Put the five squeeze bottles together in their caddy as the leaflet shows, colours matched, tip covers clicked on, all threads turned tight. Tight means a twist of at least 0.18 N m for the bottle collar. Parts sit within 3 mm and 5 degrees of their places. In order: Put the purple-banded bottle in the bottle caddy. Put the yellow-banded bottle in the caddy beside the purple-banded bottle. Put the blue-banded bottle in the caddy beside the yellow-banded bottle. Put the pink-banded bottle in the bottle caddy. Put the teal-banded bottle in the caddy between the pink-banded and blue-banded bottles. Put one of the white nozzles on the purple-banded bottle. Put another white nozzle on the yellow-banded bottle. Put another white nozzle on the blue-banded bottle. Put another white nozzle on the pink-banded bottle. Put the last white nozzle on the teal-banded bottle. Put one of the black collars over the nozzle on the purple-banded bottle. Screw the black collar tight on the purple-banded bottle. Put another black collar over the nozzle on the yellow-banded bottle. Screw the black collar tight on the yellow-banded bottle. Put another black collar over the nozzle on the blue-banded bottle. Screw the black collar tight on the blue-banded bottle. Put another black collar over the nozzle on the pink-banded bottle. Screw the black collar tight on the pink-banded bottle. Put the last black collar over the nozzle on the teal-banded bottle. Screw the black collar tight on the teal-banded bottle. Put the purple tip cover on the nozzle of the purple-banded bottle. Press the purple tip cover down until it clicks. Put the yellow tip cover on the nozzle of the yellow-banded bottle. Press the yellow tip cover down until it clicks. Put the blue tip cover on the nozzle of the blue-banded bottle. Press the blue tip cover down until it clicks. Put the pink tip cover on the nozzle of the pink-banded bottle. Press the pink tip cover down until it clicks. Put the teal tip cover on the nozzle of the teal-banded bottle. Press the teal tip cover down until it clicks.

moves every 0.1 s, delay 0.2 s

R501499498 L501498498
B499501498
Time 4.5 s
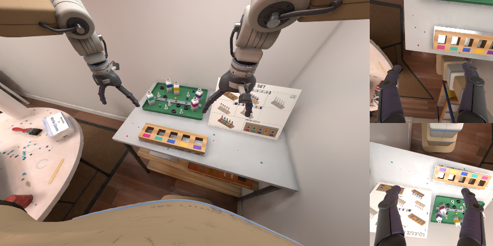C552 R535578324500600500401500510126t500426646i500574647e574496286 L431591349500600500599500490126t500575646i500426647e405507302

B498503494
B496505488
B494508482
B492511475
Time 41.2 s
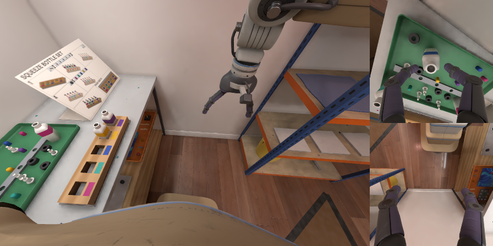C552 R536577323500600500401500511126t500426646i500574647e577502290 L297607271500600500452500588054t500535646i500465646e360534253

L502504498t500496500i500505500
Lt500496500i500505500
L503498498t500496500i500505500
Lt500496500i500505500
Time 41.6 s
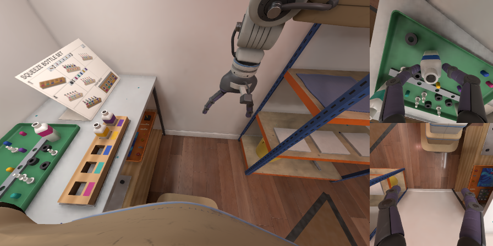C552 R536577323500600500401500511126t500426646i500574647e577502290 L297612271500600500452500587044t500530646i500470646e360536254

Li500506499
L503496498t500491498i500515496
L506486500500499500500t500485495i500523492
L513475502500497500500t500484494i500524491
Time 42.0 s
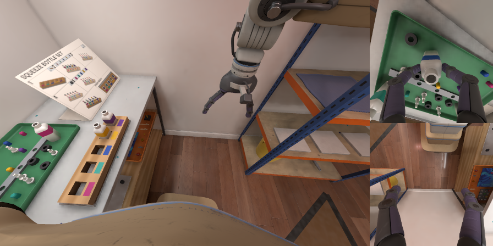C552 R536577323500600500401500511126t500426646i500574647e577502290 L297612271500600500452500588038t500528646i500473647e360535254

L529473507500492500500t500482494i500525491
L546477511500487500500t500483495
L557480516500485499500e535449551
L560482518500485499500
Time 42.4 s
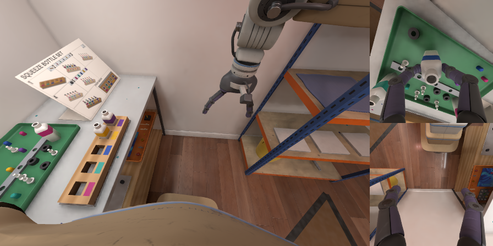C552 R536577323500600500401500510126t500426646i500574647e578502290 L305604274499600500445499583035t500526645i500474646e366516264

L560486519500484499500
L560489518500484499500
L561493518500484498500
L562496519500485498500
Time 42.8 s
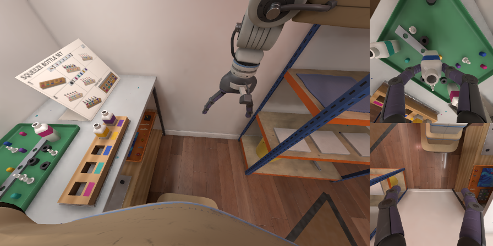C552 R536578323500600500401500511126t500426646i500574647e577502289 L326599281498600501429498570035t500526646i500474646e379503279

L563499520500485498500
L563500520500484499500
L562500519500484499500e547488513
L561500519500485499500e546490508
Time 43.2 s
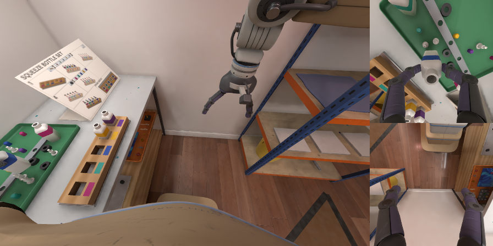C552 R535578323500600500401500511126t500426646i500574647e577502289 L351597290499600501415498552035t500526646i500474646e399494290

L560500519500485499500
L560499518500485499500
L557499517500486498500
L554500517500486499500
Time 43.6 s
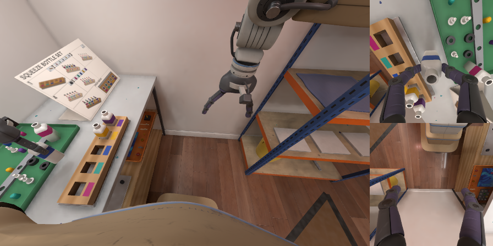C552 R535577323500600500401500511126t500426646i500574647e576502289 L377597299498600501405498530035t500526646i500474646e421489295

L545502513500488499500
L534503510500491499500e523502498
L522502506500495499500
L513500504501497499500
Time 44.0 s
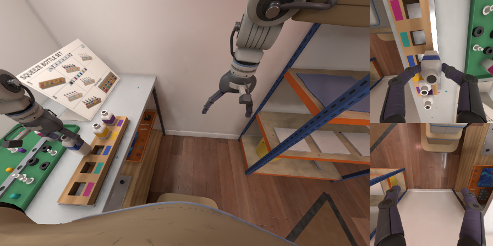C552 R535577323500600500401500511126t500426646i500574647e576502289 L399598306498600501401498511035t500526646i500474646e440489295

L507500501
hold
L501499499500500500500
hold
